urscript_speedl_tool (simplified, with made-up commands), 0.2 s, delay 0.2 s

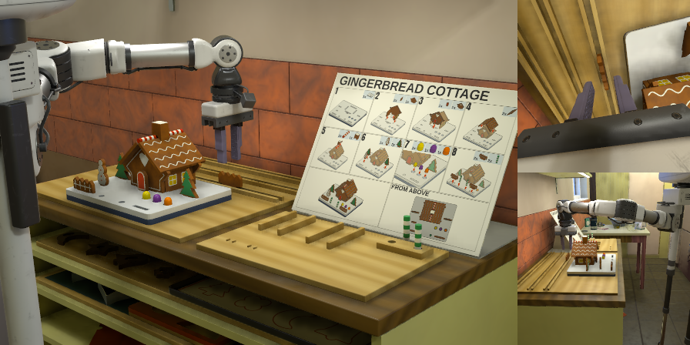R -75 422 1733, 0 100 0, -69 0 -73, 31. Base. Camera 1360, -1 26 97, 100 2 0

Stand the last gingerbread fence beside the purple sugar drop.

speedl(in_tool([0.001, 0.000, 0.013, 0.00, 0.00, 0.00]), a=5)
rq_move(182)
set_base([0.000, 0.000, 0.00])
